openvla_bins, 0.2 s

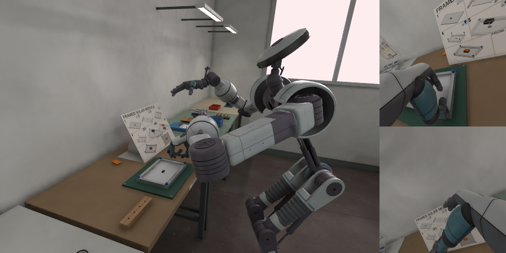R -53 -221 1414, -51 62 -60, -81 -12 57, 119, tips 21 -14 152, 30 130 154, 6 130 155. L -61 175 1184, -9 94 32, 98 2 22, 9, tips 24 -37 134, 26 -80 136, 8 -54 93. Camera 1385, 4 -95 -30

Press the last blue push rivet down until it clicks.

128 128 128 128 128 128 255 128 128 128 128 128 128 128 128 128 138 137 127 125 130 123 20 128 128 128 128 128 128 128 128 128
